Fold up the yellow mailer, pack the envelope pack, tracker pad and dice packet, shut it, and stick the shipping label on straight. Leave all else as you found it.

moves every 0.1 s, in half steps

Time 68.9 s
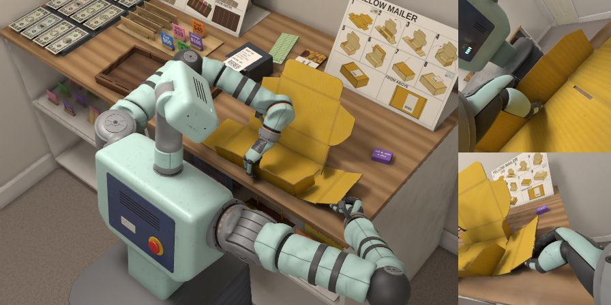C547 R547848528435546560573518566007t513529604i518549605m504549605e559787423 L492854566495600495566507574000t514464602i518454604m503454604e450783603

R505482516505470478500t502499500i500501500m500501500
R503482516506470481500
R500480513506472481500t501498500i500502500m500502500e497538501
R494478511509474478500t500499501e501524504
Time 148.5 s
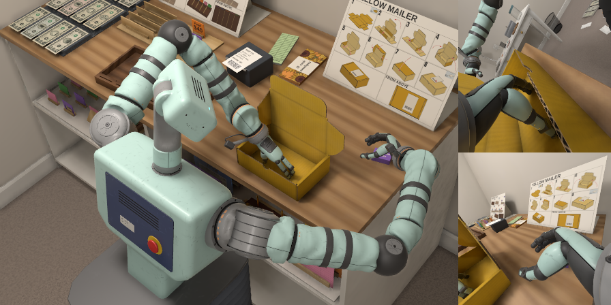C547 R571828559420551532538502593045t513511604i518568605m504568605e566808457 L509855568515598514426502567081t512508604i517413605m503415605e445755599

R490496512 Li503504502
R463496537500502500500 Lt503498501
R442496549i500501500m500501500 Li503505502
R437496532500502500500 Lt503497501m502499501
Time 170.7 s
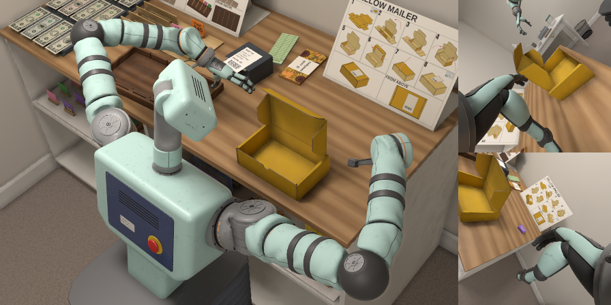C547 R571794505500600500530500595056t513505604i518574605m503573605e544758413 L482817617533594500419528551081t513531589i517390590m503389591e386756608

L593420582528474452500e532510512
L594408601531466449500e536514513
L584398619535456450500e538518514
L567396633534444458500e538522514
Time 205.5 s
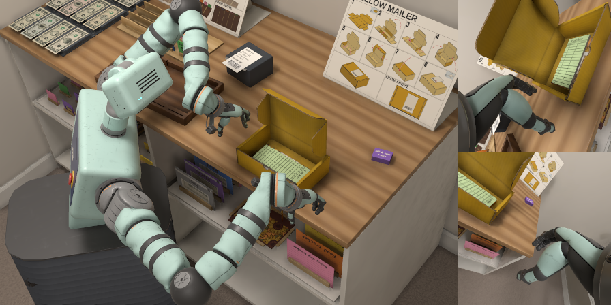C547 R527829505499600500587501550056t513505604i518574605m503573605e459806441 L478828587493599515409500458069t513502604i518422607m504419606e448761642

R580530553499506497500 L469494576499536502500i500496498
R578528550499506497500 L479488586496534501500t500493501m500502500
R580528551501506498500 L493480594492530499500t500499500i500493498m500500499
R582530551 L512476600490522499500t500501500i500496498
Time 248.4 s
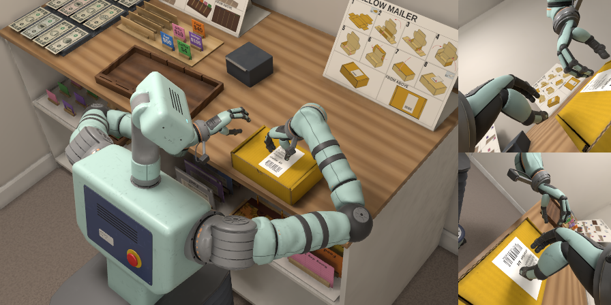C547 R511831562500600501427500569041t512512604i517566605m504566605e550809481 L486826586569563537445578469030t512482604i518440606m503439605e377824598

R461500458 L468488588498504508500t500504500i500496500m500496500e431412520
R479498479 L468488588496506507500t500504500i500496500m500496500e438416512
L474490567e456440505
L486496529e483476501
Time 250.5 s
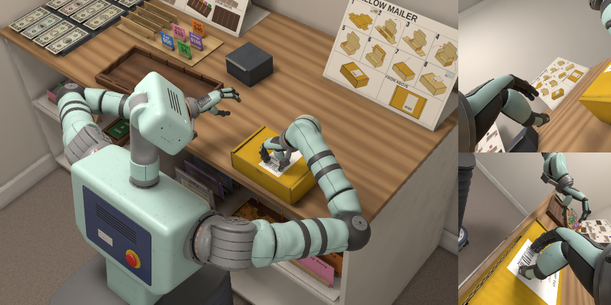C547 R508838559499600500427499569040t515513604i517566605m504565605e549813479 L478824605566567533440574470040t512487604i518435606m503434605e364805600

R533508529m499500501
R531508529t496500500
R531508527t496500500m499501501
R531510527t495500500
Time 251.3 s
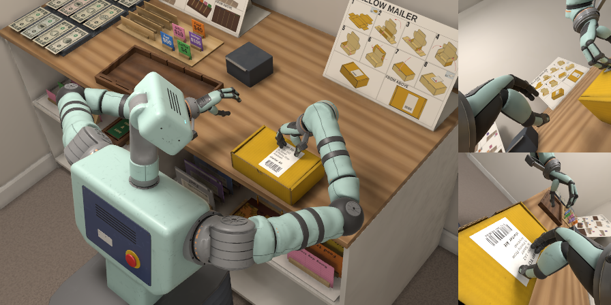C547 R520838572499600500427500569039t514514605i518566605m504565605e547811488 L479824605566567533440574469040t512487604i518435606m503434605e364805600

R512476502t494497500i500501500m499505501
R516456482t500498500
R525446460t503499499m500501499
R539452437t504497499i500504500m500502499
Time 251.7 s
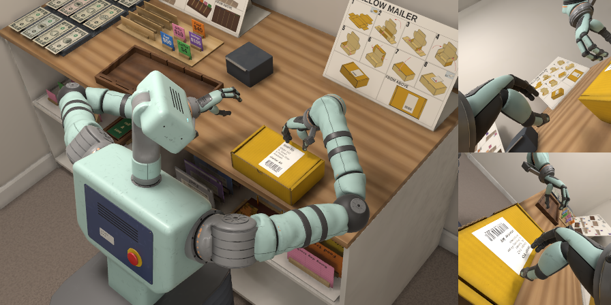C547 R524830569499600500427500569044t510511605i518567605m503569606e550806485 L479825605566567533440574469040t512487604i518435606m503434605e363805600

R551460424i500503500m500501499e526486439
R559464420t501495500i500505500m500504500
R561466421t500498500i500502500m500501500
R559464420t500494500i500506500m500505500
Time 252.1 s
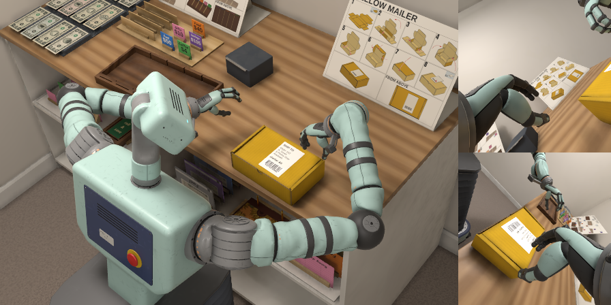C547 R537823552500600501427499569051t512508604i518571605m503571605e555802469 L479824605566567533440574469040t512487604i518435606m503434605e363805600

R551466424498500499500
R532478452
hold
hold
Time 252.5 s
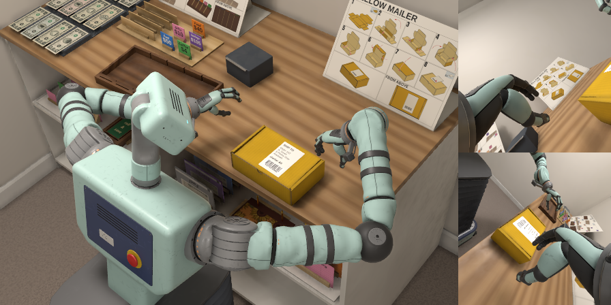C547 R545818542500600500427500569060t512503604i518576605m503575605e557798460 L479824605566567533440574470040t512487604i518435606m503434605e363805600

hold
R499496497
hold
hold
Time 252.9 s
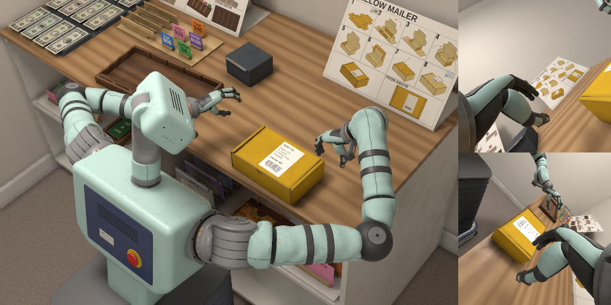C547 R545818542500600500427500569060t512503604i518576605m503575605e557798460 L479824605566567533440574469040t512487604i518435606m503434605e363805600

hold
hold
hold
hold
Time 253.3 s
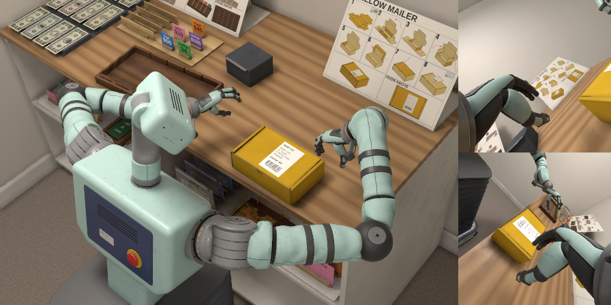C547 R545818542500600500427500569060t512503604i518576605m503575605e557798460 L479824605566567533440574469040t512487604i518435606m503434605e363805600

hold
hold
hold
hold
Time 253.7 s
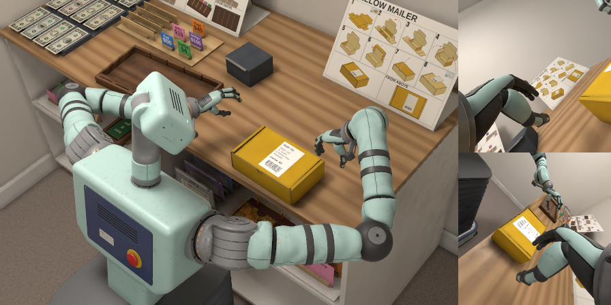C547 R545818542500600500427500569060t512503604i518576605m503575605e557798460 L479824605566567533440574469040t512487604i518435606m503434605e363805600

done
